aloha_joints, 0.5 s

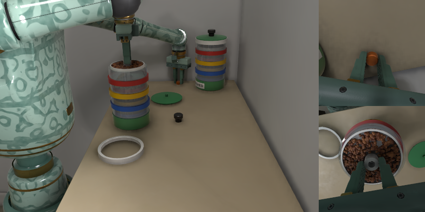R joints 105 -15 -91 86 -115 106 -112, 322 155 1061, 1 -1 -100, 0 100 -1, 26. L joints 72 47 -83 30 116 -84 65, 520 564 835, -1 0 -100, -86 51 1, 21. Torso joints 353. Base. Camera 432 -853 1324, -1 92 -40, 100 -1 -4
[1.259, 0.819, -1.456, 0.518, 2.019, -1.470, 1.140, 0.19, 1.839, -0.266, -1.585, 1.507, -2.008, 1.856, -1.962, 0.24, 0.353, 0.000, 0.000, 0.000]

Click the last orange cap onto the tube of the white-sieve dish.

[1.308, 0.992, -1.479, 0.909, 1.988, -1.532, 1.347, 0.00, 1.787, -0.267, -1.630, 1.516, -2.032, 1.807, -1.930, 0.19, 0.352, 0.000, 0.000, 0.000]
